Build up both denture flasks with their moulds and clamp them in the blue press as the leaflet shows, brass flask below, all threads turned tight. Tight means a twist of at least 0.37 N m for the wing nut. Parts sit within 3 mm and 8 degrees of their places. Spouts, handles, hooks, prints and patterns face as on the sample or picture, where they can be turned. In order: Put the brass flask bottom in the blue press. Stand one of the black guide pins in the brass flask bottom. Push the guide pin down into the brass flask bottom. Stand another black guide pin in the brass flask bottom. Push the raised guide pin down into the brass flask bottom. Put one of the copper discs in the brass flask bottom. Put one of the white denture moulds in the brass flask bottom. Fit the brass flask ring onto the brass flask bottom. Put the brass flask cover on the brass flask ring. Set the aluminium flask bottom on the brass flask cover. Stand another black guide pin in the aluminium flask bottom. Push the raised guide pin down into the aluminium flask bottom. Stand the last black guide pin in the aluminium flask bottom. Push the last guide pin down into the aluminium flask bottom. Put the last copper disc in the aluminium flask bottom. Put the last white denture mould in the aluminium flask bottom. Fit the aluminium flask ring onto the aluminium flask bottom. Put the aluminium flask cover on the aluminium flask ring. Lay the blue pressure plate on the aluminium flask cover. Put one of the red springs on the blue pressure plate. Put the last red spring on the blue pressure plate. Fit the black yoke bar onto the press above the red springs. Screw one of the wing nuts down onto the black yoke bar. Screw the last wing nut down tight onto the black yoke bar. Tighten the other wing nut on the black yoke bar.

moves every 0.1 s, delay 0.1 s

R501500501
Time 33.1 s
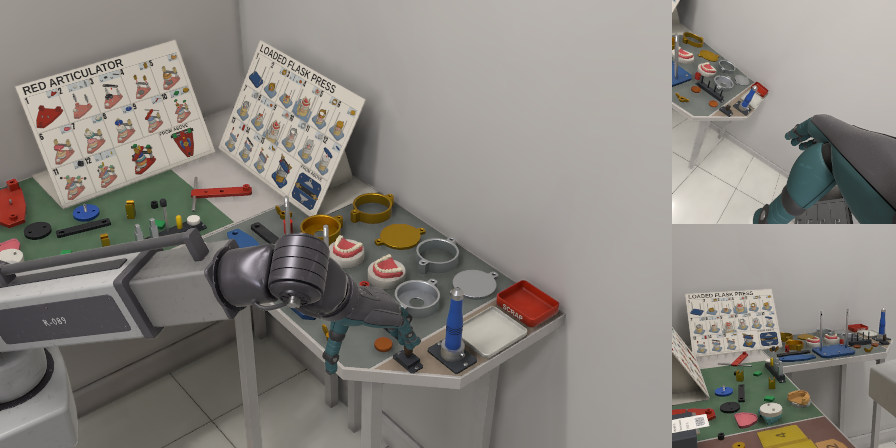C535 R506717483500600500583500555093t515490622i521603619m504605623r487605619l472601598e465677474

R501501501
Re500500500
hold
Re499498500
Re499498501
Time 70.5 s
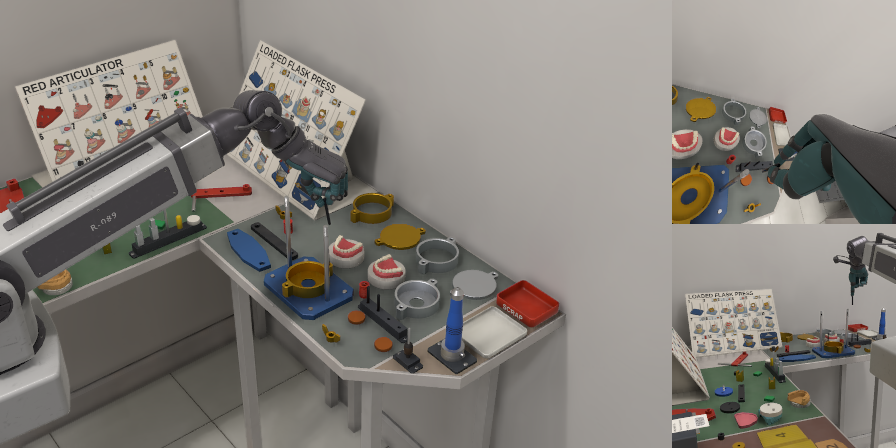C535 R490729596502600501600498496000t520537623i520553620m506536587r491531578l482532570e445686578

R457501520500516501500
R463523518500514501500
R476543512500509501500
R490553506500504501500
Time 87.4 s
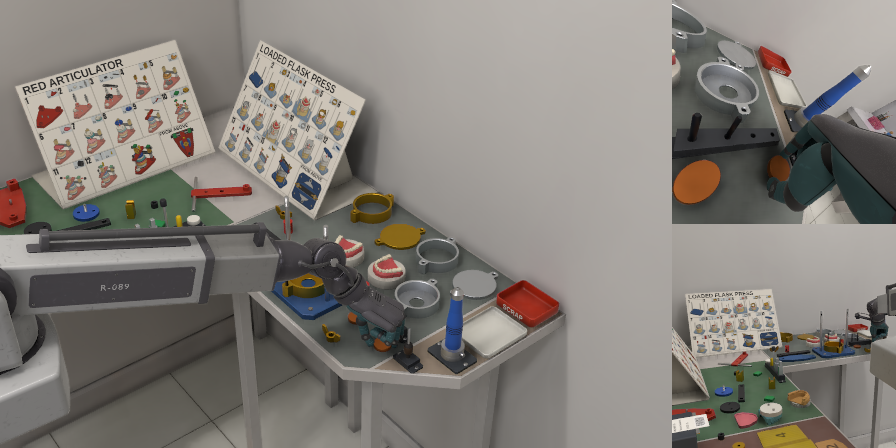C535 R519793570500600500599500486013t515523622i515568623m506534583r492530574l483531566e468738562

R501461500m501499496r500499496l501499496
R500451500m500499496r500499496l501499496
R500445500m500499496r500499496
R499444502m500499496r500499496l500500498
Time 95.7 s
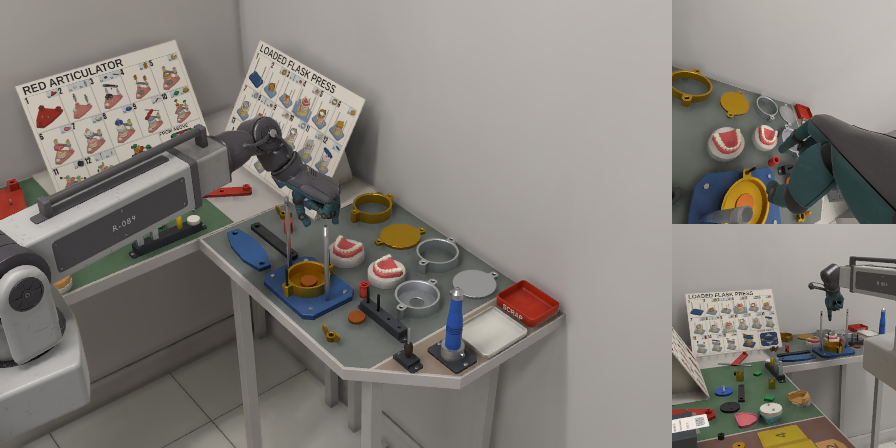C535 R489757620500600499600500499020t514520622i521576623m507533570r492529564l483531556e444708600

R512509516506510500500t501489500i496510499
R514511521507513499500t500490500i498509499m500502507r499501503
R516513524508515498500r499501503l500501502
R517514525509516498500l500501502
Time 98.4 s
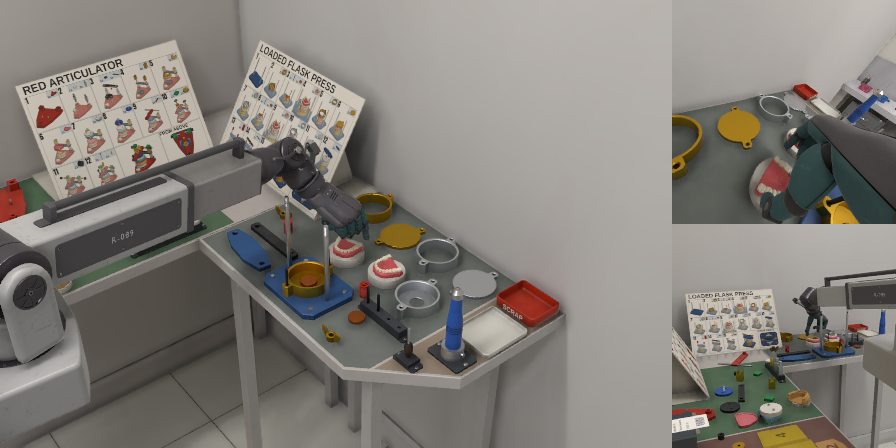C535 R504780643512596523588500453042t515506622i515589622m506536587r491532578l481532570e455730623

R501515498500503500500
R501518499500503500500
R501515500
R501509500
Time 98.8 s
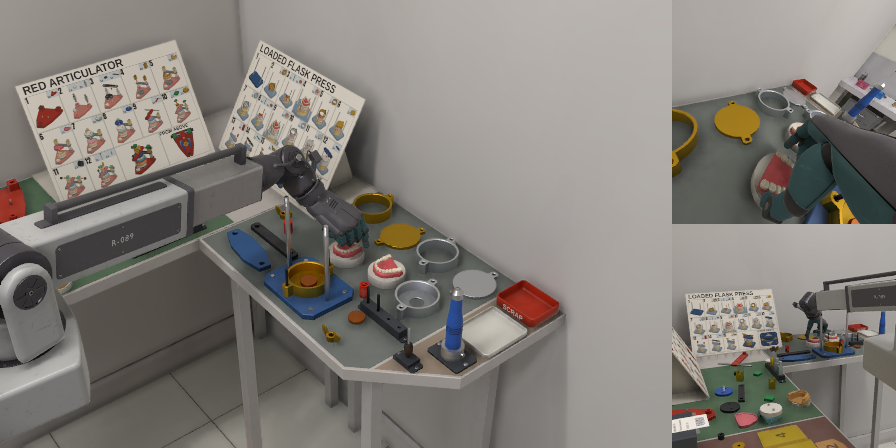C535 R504786642513596523586500450042t515506622i515589622m506536587r491532578l481532570e455734624

hold
R500500499
hold
hold
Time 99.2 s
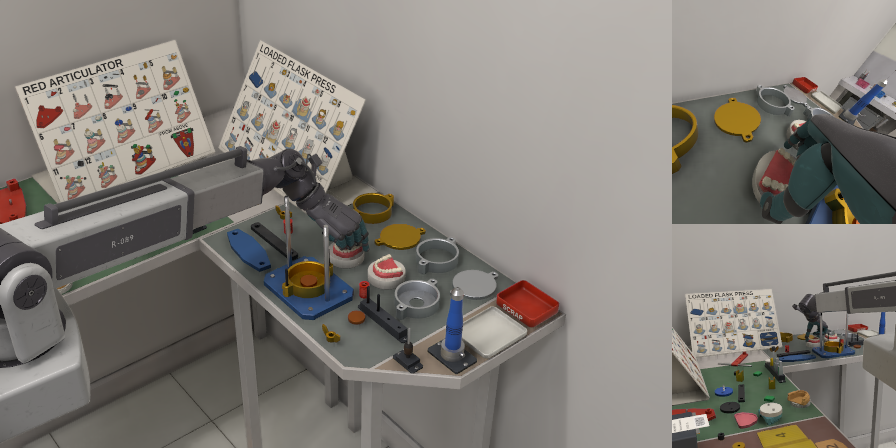C535 R504787642513596523586500450042t515506622i515589622m506536587r491532578l481532570e455736624

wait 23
Rt500501500i500489501
Rt500505500i500488501
Rt500508500
Rt500510500
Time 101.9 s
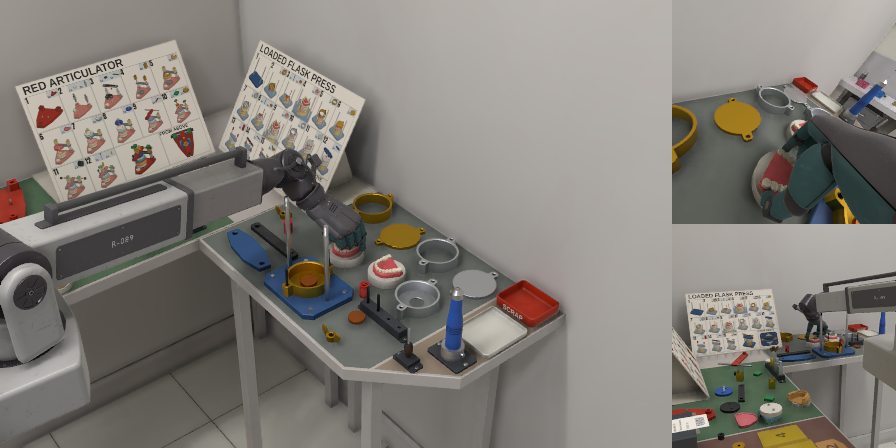C535 R504787642513596523586500450035t515508622i515580623m506536587r491532578l481532570e455736624

Rt500502500i500493500m500500499r500500499l501500500
Rt501509499i501484499m500498496r500499496l501499497
Rt501517498i502475497l502499496
Rt501520497i502478497m500498496r500499496
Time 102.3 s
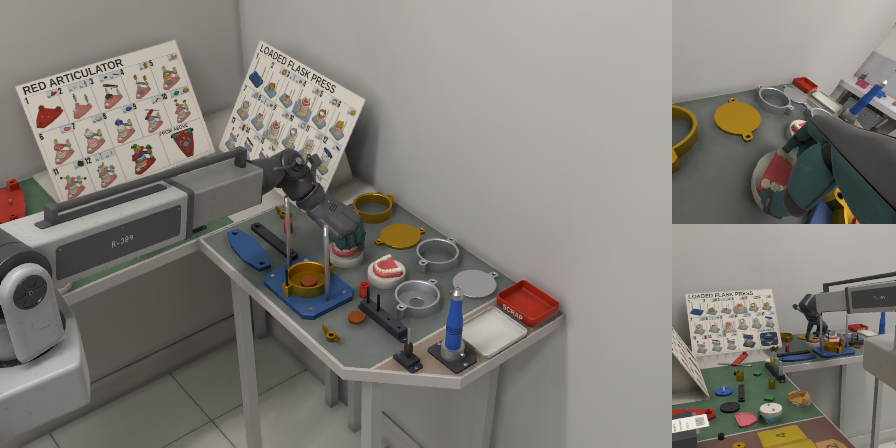C535 R504787642513596523586500450032t515510622i515577623m506535584r491531577l482532568e455736624

Rt501523496i503475496m500498496r500499496l502500496
Rm500498496r500499496l501499496
R501497500m500499496r500499496l501499496
R501488499m500499496r500499496l501499496
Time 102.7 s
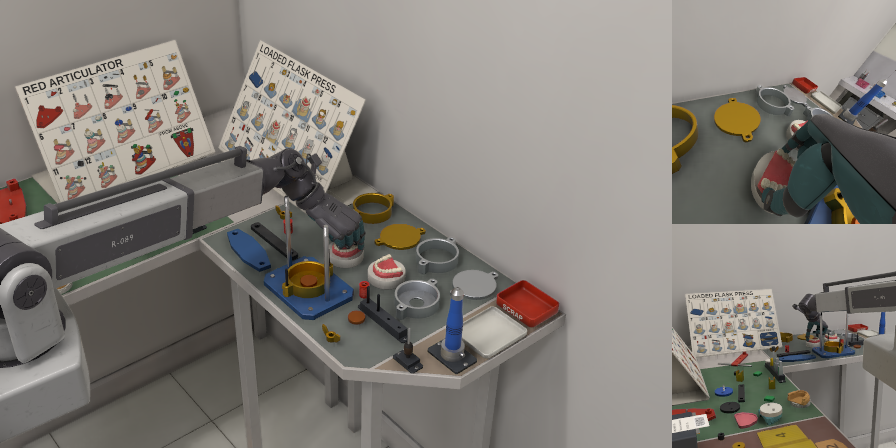C535 R504787642513596523586500450029t515511623i516577623m506533580r491530573l483531563e455736624

R500475498m501499496r500499496l501500496
R498461496500501500500m501499496r500499496
R495451492500503500500m500499496r500499496l500500498
R491448487500504500500m500500497r500500496
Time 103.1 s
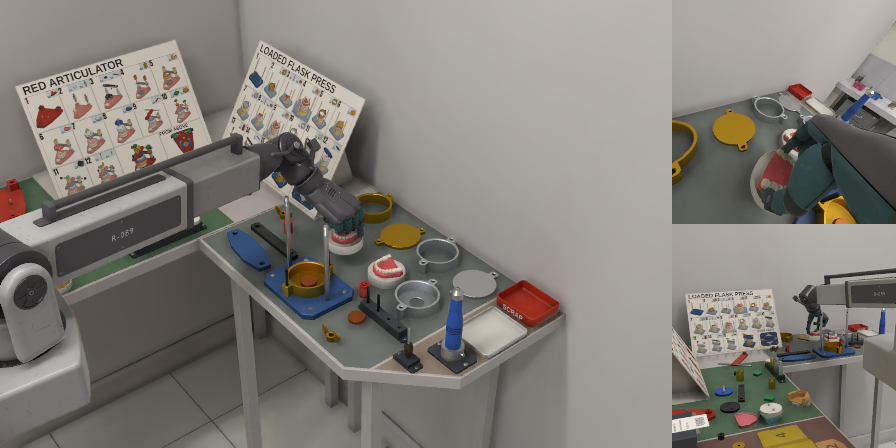C535 R503775641514596523586500449029t515511623i516577623m507532575r492529568l484530558e454727623

R487448481500506500500
R483452475500508500500m500501498r500500497l500501499
R480455471500510500500
R478458470500511500500
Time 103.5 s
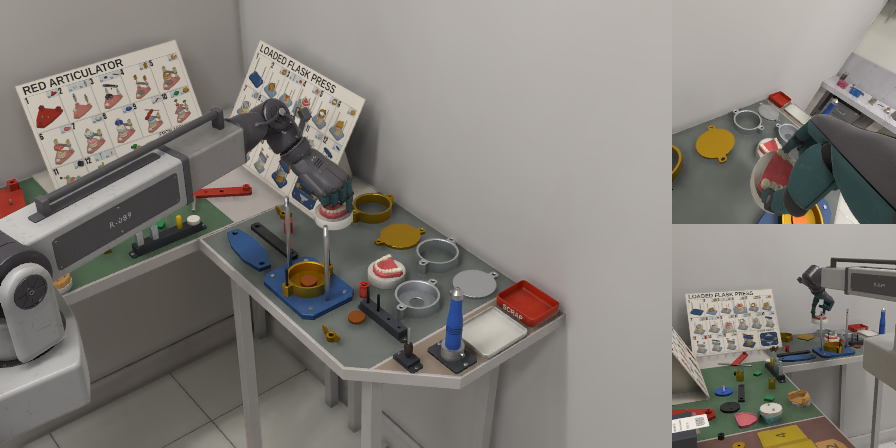C535 R496754633516596521581500441029t515511623i516577623m507532572r492528566l483531557e449709618

R478460469500511500500m500500498r500501497
R476465466500512500500
R478481468499511501500
R487514479499507501500
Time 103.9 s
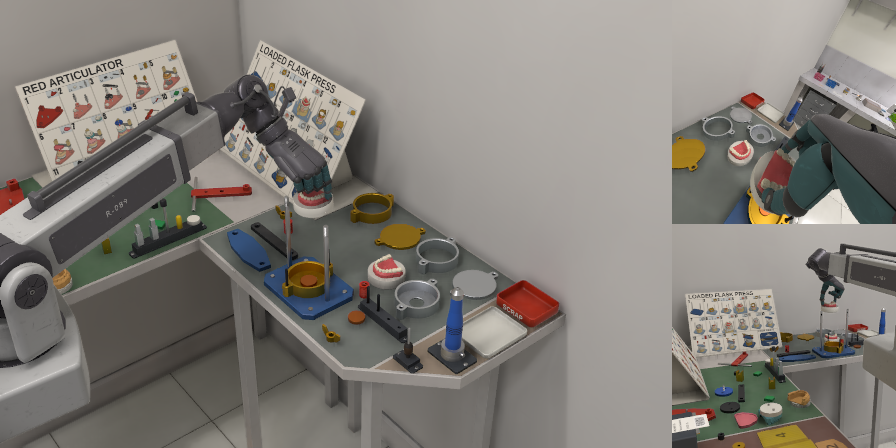C535 R486738619519596519570500428029t515511623i516577623m507532570r492529564l483531556e440696610

R496544491499504500500
R500557498
R501558499
R501554499
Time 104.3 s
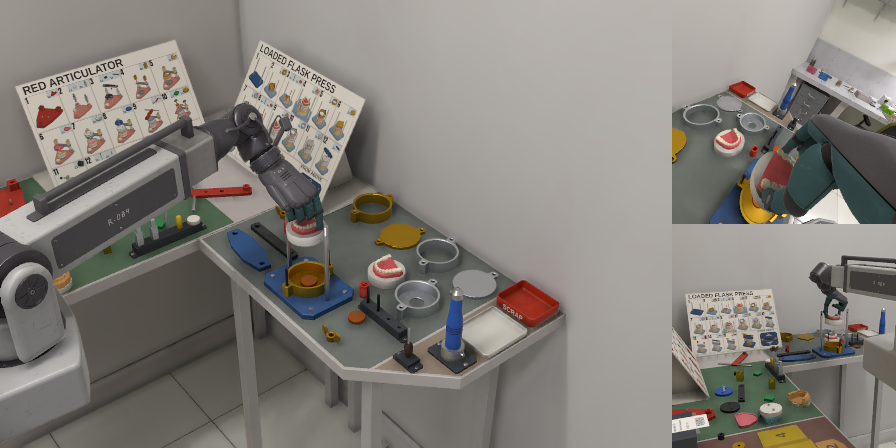C535 R484756616521596517566499425029t515511623i516577623m507532569r492529564l483531556e437707607

R501549499
R501537500
R501523500
R501510499
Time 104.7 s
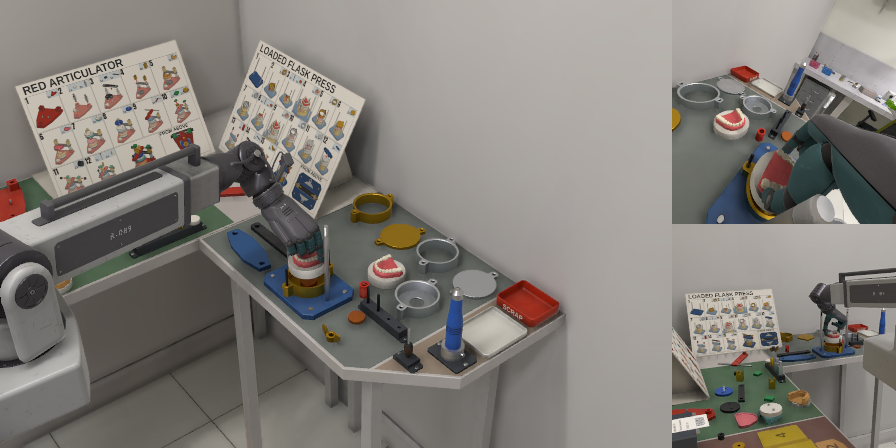C535 R484774616520596517566499425029t515511623i516577623m507532569r492529564l483531556e437723607

R501502499
hold
hold
R501500499500500501500
R502501498499501504500
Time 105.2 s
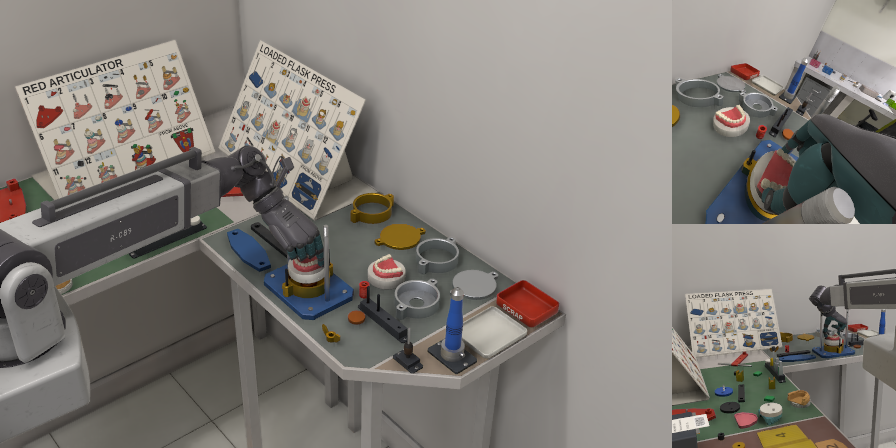C535 R484776615520596517566499425029t515511623i516577623m507532569r492529564l483531556e437726607

R503501498497502506500
R503503499
R502504500
R501505499
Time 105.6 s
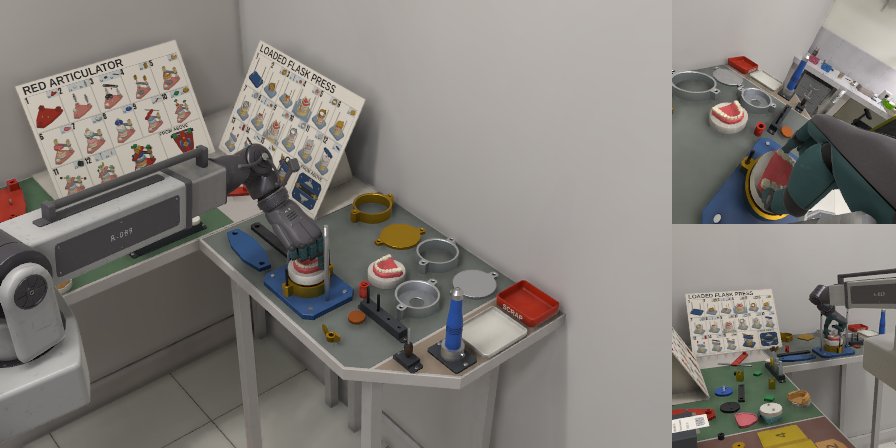C535 R484777615515598514565501424029t515511623i516577623m507532569r492529564l483531556e440725608

R500505499
R501506500
R501506500
R501506500
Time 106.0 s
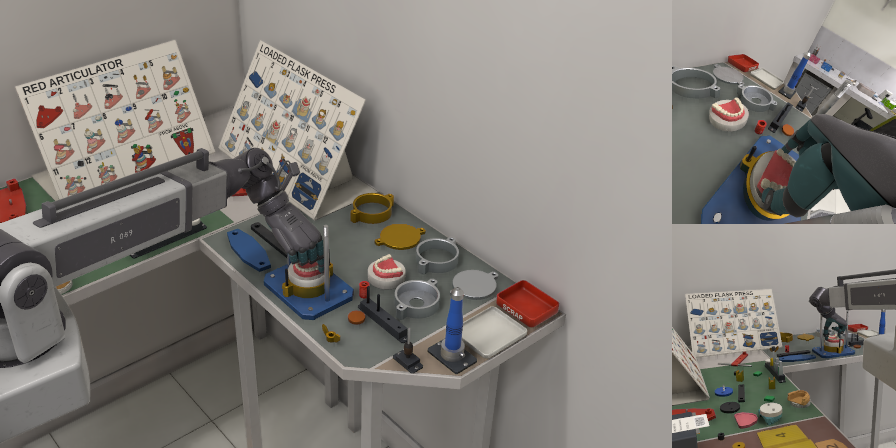C535 R484779615515598514565501424029t515511623i516577623m507532569r492529564l483531556e440727608

R501506499
R501506499
R501505499
R501505500
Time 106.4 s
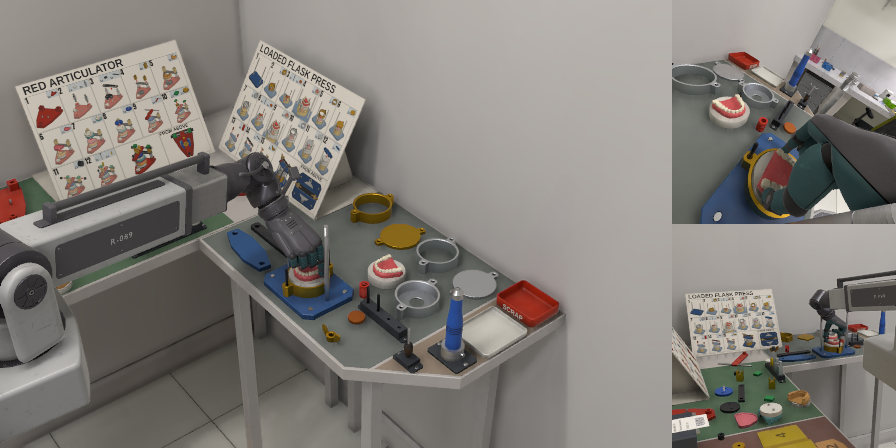C535 R484782615515598514565501424029t515511623i516577623m507532569r492529564l483531556e440729608

R501504500
R502499500
hold
hold
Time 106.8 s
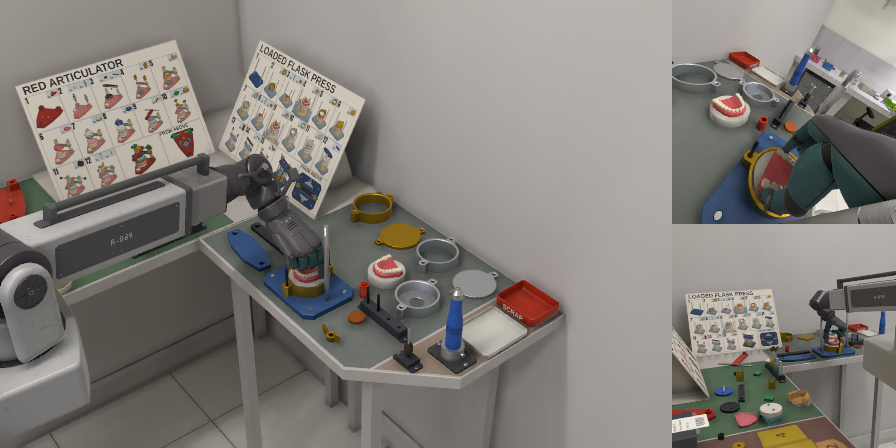C535 R484782615516598514565501424029t515511623i516577623m507532569r492529564l483531556e440730608

R501500499
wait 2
R501496500
R501492500
R501493500
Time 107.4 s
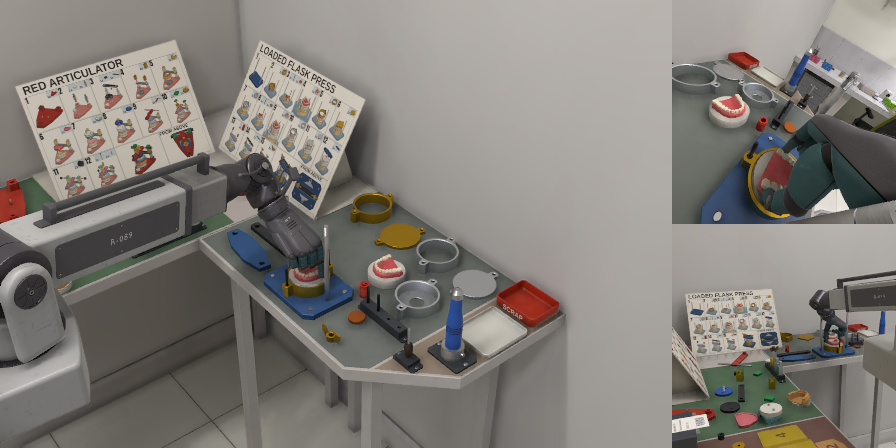C535 R484781615516598514565501424029t515511623i516577623m507532569r492529564l483531556e440729608

hold
hold
hold
R501501499499501501500
